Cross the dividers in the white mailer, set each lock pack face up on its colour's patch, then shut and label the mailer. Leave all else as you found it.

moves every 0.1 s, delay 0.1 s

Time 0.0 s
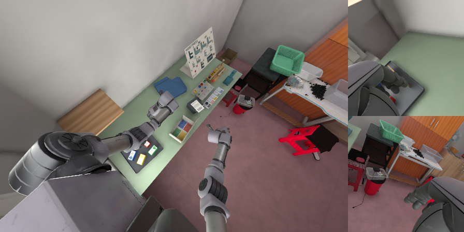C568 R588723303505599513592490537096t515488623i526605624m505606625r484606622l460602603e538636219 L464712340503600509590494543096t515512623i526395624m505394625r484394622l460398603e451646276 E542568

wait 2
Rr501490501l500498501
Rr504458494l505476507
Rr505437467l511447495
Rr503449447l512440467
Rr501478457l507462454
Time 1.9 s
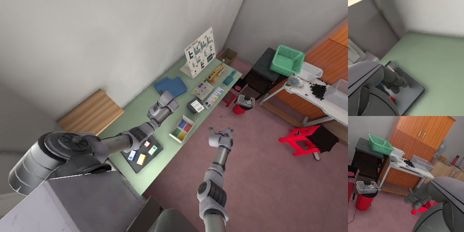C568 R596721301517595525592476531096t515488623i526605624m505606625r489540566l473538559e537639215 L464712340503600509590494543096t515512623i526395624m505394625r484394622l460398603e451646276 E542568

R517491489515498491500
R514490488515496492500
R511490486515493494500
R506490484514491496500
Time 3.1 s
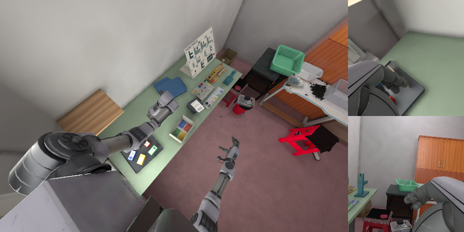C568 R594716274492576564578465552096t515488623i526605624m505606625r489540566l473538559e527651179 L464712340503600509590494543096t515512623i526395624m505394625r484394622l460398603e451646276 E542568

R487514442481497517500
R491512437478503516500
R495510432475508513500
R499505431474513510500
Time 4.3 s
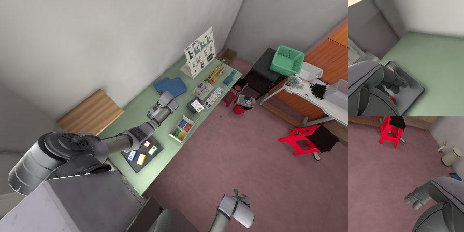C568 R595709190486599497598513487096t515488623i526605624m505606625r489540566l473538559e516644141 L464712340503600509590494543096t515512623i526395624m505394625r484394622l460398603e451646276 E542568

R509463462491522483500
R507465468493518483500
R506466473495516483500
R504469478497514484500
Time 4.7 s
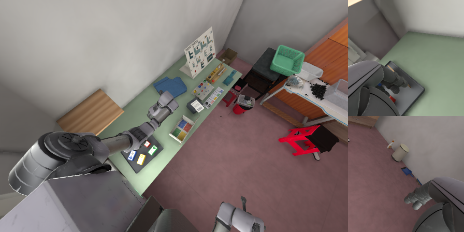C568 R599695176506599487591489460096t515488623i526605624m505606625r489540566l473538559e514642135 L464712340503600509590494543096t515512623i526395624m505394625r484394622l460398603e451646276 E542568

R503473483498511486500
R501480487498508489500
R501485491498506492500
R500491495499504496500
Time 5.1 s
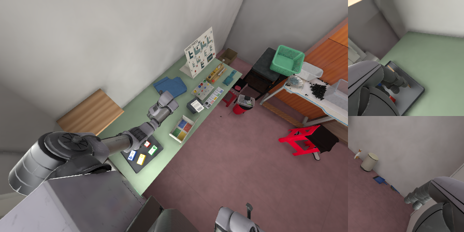C568 R601683167524595481578470446096t515488623i526605624m505606625r489540566l473538559e513639131 L464712340503600509590494543096t515512623i526395624m505394625r484394622l460398603e451646276 E542568

R500496498500501498500
hold
hold
hold
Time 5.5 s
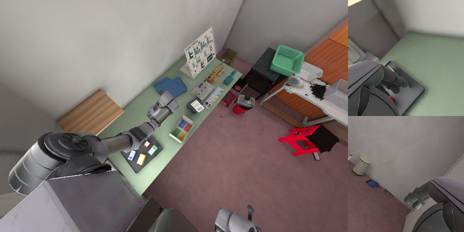C568 R601680166528594480575466444096t515488623i526605624m505606625r489540566l473538559e513639130 L464712340503600509590494543096t515512623i526395624m505394625r484394622l460398603e451646276 E542568

B501500499
B504502494
B510505485
B517507476
B524510466
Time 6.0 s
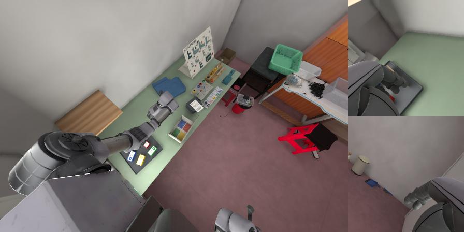C568 R601680166527594480576466444096t515488623i526605624m505606625r489540566l473538559e513639131 L463712340503600509590494543096t515512623i526395624m505394625r484394622l460398603e453646277 E542568

B530512458
B536514450
B542516442
B547517435
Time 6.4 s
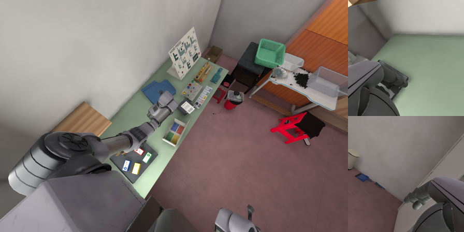C568 R601680166527594480576466444096t515488623i526605624m505606625r489540566l473538559e512638131 L463712340503600509590494543096t515512623i526395624m505394625r484394622l460398603e454645279 E542568

B550519430
B554520425
B556520422
B558520419
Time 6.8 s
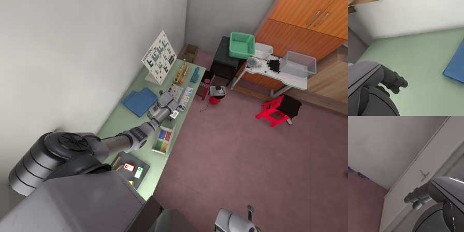C568 R601680166527594480576466444096t515488623i526605624m505606625r489540566l473538559e513638130 L464712340503600509590494543096t515512623i526395624m505394625r484394622l460398603e452645276 E542568

B560521416
B561522416
B561522416
B559521418
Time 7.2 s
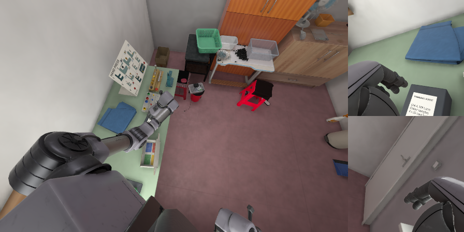C568 R601680166527594480576466444096t515488623i526605624m505606625r489540566l473538559e513638130 L464712340503600509590494543096t515512623i526395624m505394625r484394622l460398603e452646276 E542568

B556520422
B552519427
R500500499 B550518430
B546517435
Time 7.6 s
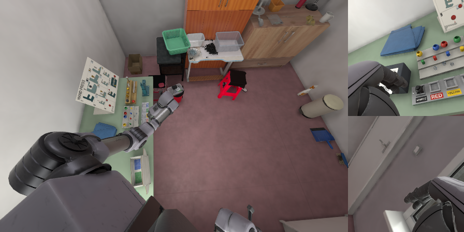C568 R601680166527594480576466444096t515488623i526605624m505606625r489540566l473538559e512638131 L463712340503600508590494543096t515512623i526395624m505394625r484394622l460398603e454645279 E542568

B540515444
B535514451
B530512458
B523509467
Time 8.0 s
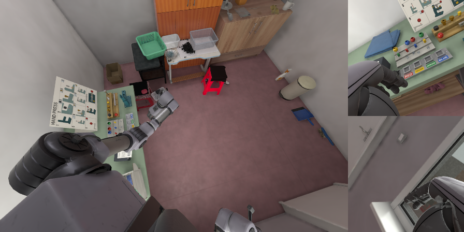C568 R601680166527594480576466444096t515488623i526605624m505606625r489540566l473538559e513639131 L464712340503600508590494543096t515512623i526395624m505394625r484394622l460398603e453646277 E542568

B516506478
B509504487
B503503493
B497504493
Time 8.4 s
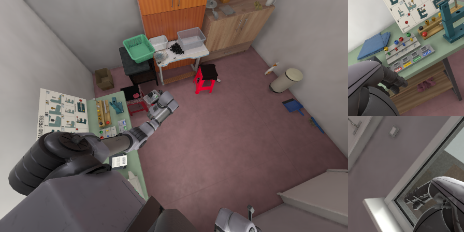C568 R601680166527594480576466444096t515488623i526605624m505606625r489540566l473538559e513639130 L464712340503600509590494543096t515512623i526395624m505394625r484394622l460398603e451646276 E542568

B493507486
B489513476
B485518466
B482523457
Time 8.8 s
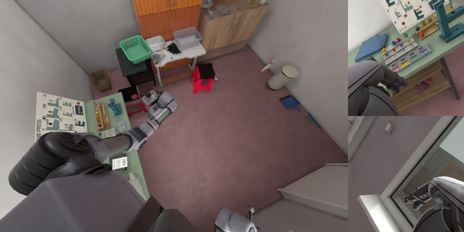C568 R601680166527594480576466444096t515488623i526605624m505606625r489540566l473538559e511639129 L464712340503600509590494543096t515512623i526395624m505394625r484394622l460398603e451646276 E542568

B479528449
B476532442
B474535435
B471539428
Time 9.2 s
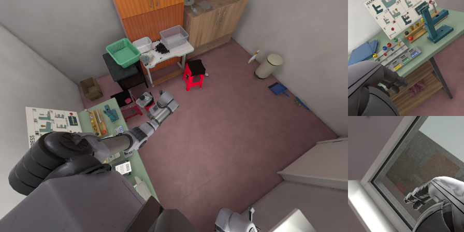C568 R601680166527594480576466444096t515488623i526605624m505606625r489540566l473538559e513639130 L464712340503600509590494543096t515512623i526395624m505394625r484394622l460398603e451646276 E542568

B469541424
B468543421
B467544419
B467545418
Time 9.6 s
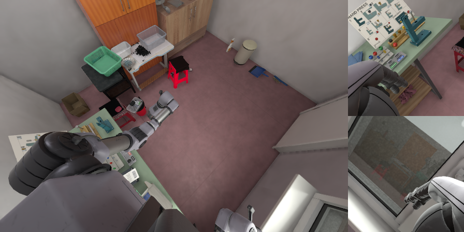C568 R601680166527594480576466444096t515488623i526605624m505606625r489540566l473538559e513638130 L464712340503600508590494543096t515512623i526395624m505394625r484394622l460398603e451645276 E542568

B466546417
B467545418
B467544419
B469542422
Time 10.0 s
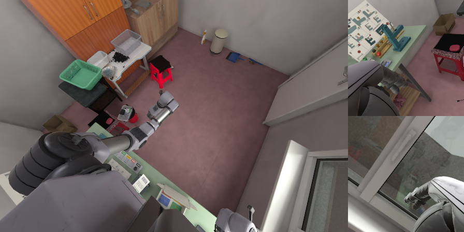C568 R601680166527594480576466444096t515488623i526605624m505606625r489540566l473538559e513638130 L464712340503600508590494543096t515512623i526395624m505394625r484394622l460398603e452645276 E542568

B471539428
B473536433
B474533438
B477529446
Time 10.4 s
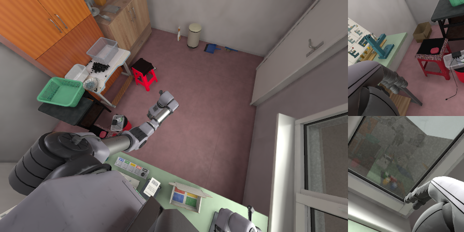C568 R601680166527594480576466444096t515488623i526605624m505606625r489540566l473538559e509638129 L464712340503600509590494543096t515512623i526395624m505394625r484394622l460398603e451645276 E542568

B481525454
B484521462
B487516470
B491510480
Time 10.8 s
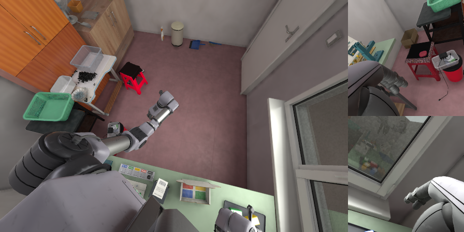C568 R601680166527594480576466444096t515488623i526605624m505606625r489540566l473538559e513638130 L464712340503600509590494543096t515512623i526395624m505394625r484394622l460398603e452646276 E542568

B496505490
hold
hold
hold
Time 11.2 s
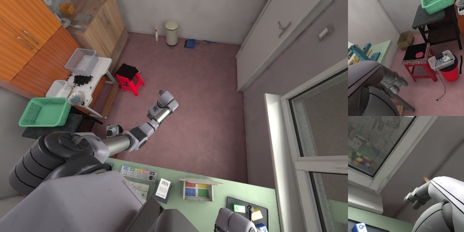C568 R601680166527594480576466444096t515488623i526605624m505606625r489540566l473538559e513639130 L464712340503600509590494543096t515512623i526395624m505394625r484394622l460398603e451646276 E542568

hold
hold
hold
R500504500e500504500 L500504500e500504500
R500510500e500510500 L500510500e500510500
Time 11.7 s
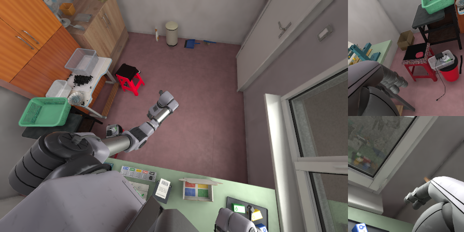C568 R601680166527594480575466444096t515488623i526605624m505606625r489540566l473538559e513639130 L464712340503600509590494543096t515512623i526395624m505394625r484394622l460398603e451645276 E542568

R500517500e500517500 L500517500e500517500
R500522500e500521500 L500522500e500521500
R500527500e499523501 L500527500e501522501
R500526500e499522501 L500526500e501521501
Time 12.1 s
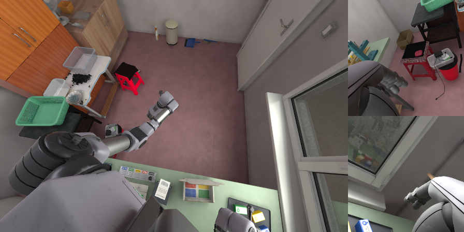C568 R601682166527594480576466444096t515488623i526605624m505606625r489540566l473538559e513639130 L463713340503600509590494543096t515512623i526395624m505394625r484394622l460398603e452645276 E542568

R500523500e499521501 L500523500e501521500
R500520500e500520500 L500520500e500520500
R500519500e500520499 L500519500e500521500
R500520500e500521499 L500520500e500522500
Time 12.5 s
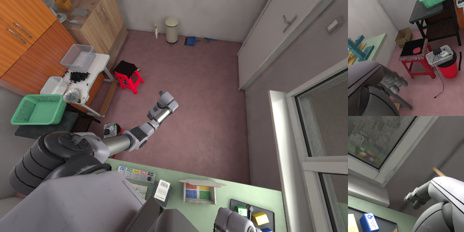C568 R601682166527594480576466444096t515488623i526605624m505606625r489540566l473538559e513639131 L464714340503600509590494543096t515512623i526395624m505394625r484394622l460398603e452645276 E542568

R500521500e500521500 L500521500e500522500
R500521500e500521500 L500521500e500521500
R500520500e500520500 L500521500e500521500
R500520500e500521499 L500521500e500521500
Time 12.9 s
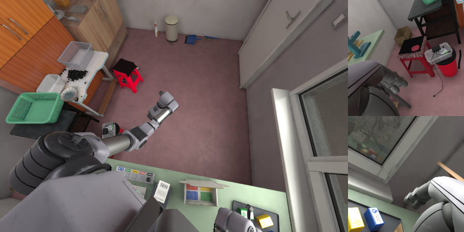C568 R601682166527594480575466444096t515488623i526605624m505606625r489540566l473538559e513639131 L464714340503600509590494543096t515512623i526395624m505394625r484394622l460398603e452645276 E542568

R500520500e500521499 L500520500e500521500
R500519500e501521499 L500518500e500521500
R500516500e501520498 L500515500e499522499
R500510500e501514498 L500509500e499516499
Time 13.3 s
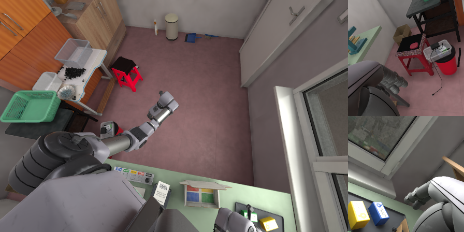C568 R601681166527594480575466444096t515488623i526605624m505606625r489540566l473538559e513638130 L464713340503600509590494543096t515512623i526395624m505394625r484394622l460398603e452644276 E542568

R500503500 L500503500
hold
hold
hold
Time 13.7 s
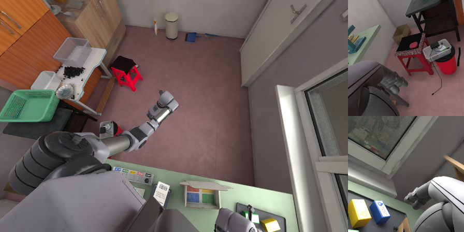C568 R601680166527594480575466444096t515488623i526605624m505606625r489540566l473538559e513639130 L464712340503600509590494543096t515512623i526395624m505394625r484394622l460398603e451646276 E542568

hold
E496500
E481500
E458500
E429500
E401500
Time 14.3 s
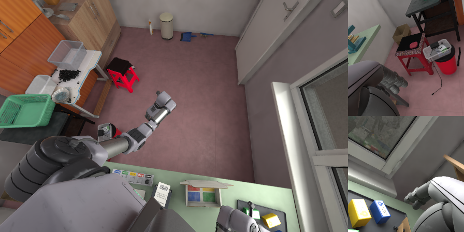C568 R605680173529594482579466449096t515488623i526605624m505606625r489540566l473538559e520639131 L457712338502600509587494549096t515512623i526395624m505394625r484394622l460398603e449646272 E538568

E376500
E355501
E340501
E329501
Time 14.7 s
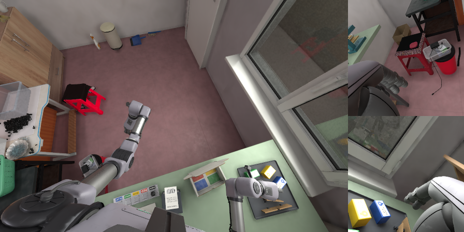C568 R621680228534594497594466491096t515488623i526605624m505606625r489540566l473538559e564639152 L414712307498600509555494583096t515512623i526395624m505394625r484394622l460398603e437646245 E511568

E324500
E327500
E334500
E349500
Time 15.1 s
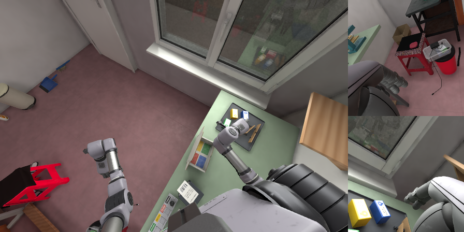C569 R594680311527594520576466556096t515488623i526605624m505606625r489540566l473538559e602639216 L387712231493600505486494599096t515512623i526395624m505394625r484394622l460398603e445646200 E469569

E370501
E396501
E425500
E455500
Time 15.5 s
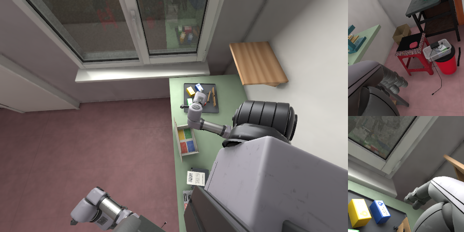C569 R534680351511594532532466589096t515488623i526605624m505606625r489540566l473538559e594639277 L408712169491600500433494574096t515512623i526395624m505394625r484394622l460398603e473645176 E435569

hold
hold
hold
hold
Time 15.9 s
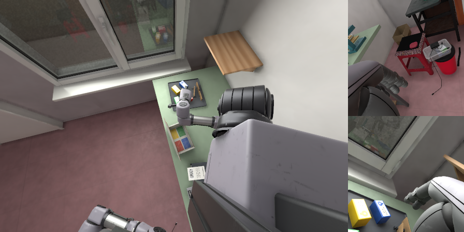C569 R516680355506594533518466592096t515488623i526605624m505606625r489540566l473538559e586639291 L419712155491600499422494562096t515512623i526395624m505394625r484394622l460398603e482645172 E426569

hold
hold
R509504508499506505500t500501500i500499500m500499500
R518509516499512509500t500504501i500496501m500495500
R528513524500518513500t500508501i499493501m500492500
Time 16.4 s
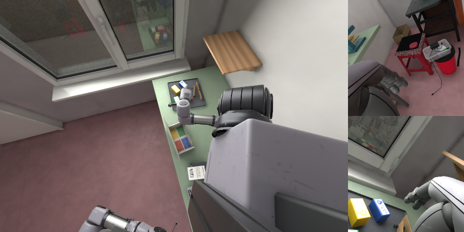C569 R519682358503595532527468591096t515489623i526604625m505605625r489540566l473538559e589636297 L419712155491600499422494562096t515512623i526395624m505394625r484394622l460398603e482645172 E426569

R532516527500523514500t500510501i499491501m500490500
R534517529500526514500t500511500i499489500m500489500
R533517530501528512500t500511500i499490500m500489500
R533516530499529508500t500511500i499490500m500489500
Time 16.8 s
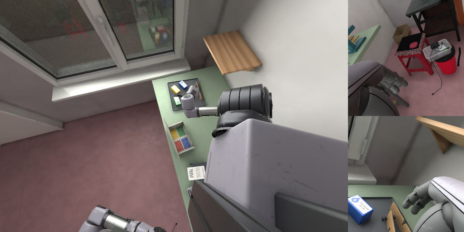C569 R532689370496594533563477574073t515503624i524590626m505591625r489540566l473538559e593627311 L419712155491600499422494562096t515512623i526395624m505394625r484394622l460398603e482645172 E426569

R532516530496529505500t500511500i499490500m500489500
R529515529492528503500t500511500i499489500m500489500
R527514528488527502500t500511500i499490500m500489500
R525512526484525502500t500510500i499490500m500489500
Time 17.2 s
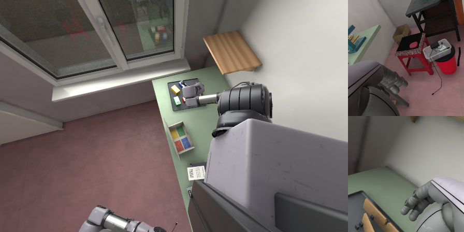C569 R544695380501596526587486548050t515514624i523579626m505579625r489540566l473538559e591621324 L419712155491600499422494562096t515512623i526395624m505394625r484394622l460398603e482645172 E426569

R524511524483522503500t500509500i499490500m500489500
R520509519484518503500t500509500i499489500m500489500
R514506513487513503500t500510500i499493500m500495500
R507503506493507502500t500503500i499494500m500495500
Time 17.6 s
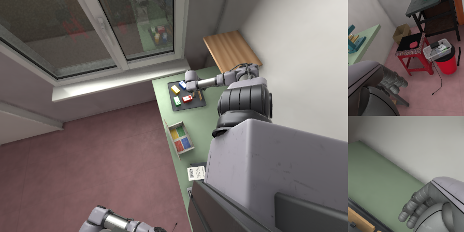C569 R554700389501600502598499521023t515527624i522565626m505565625r489540566l473538559e584607343 L419712155491600499422494562096t515512623i526395624m505394625r484394622l460398603e482645172 E426569

R502501502t500504500
Rt500503499i500496499m500497499
Rt501512497i500494498m500494498r500500497l500500498
R500502500t500501500i500501500m500501500r500500499l500499500
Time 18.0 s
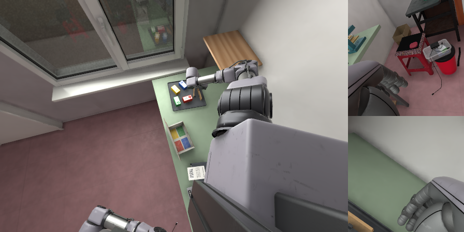C569 R554700390500600500598500519015t515531624i522561625m505562625r489540566l473538559e583606343 L419712155491600499422494562096t515512623i526395624m505394625r484394622l460398603e482645172 E426569

R502512503m500502501r500500501l500500501
R504523505500501500500m500503501
R504530504i500501500r500500501
R503531504
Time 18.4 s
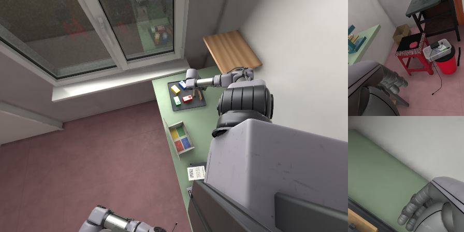C569 R556708391500600500598500518016t515532624i522563626m505562625r489540566l473538560e580617337 L419712155491600499422494562096t515512623i526395624m505394625r484394622l460398603e482645172 E426569

R502526503500500500500
R501520501
R501517501
R500515500
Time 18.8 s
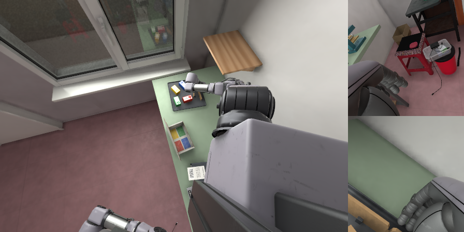C569 R556717392500600499598500517016t515531624i522562625m505562625r489540566l473538560e575625333 L419712155491600499422494562096t515512623i526395624m505394625r484394622l460398603e483645172 E426569

R500509499
R500503500
hold
hold
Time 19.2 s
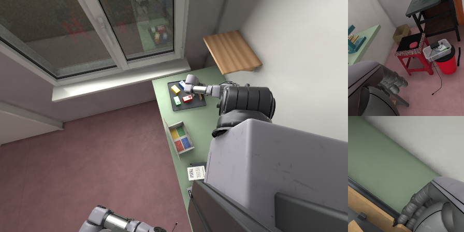C569 R556720392500600500598500518016t515531624i522562625m505562625r489540566l473538560e572628330 L419712155491600499422494562096t515512623i526395624m505394625r484394622l460398603e482645172 E426569

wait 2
Rt500503500i500496500m500497500
Rt500505500i500495500m500495500
Ri500495500m500495500
Rt500504500i499494500m500495500
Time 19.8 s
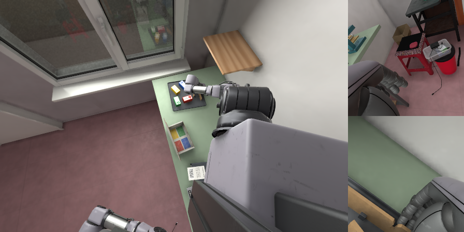C569 R556720392500600500598500518008t515535624i521558625m505558625r489540566l473538560e572628330 L419712155491600499422494562096t515512623i526395624m505394625r484394622l460398603e482645172 E426569

Rt500504500i499495500m500495500
Rt500504500i499494500m500495500
Rt500501500i500498500m500499500
Rt501507497i500495498m500497498r500500499l500500499
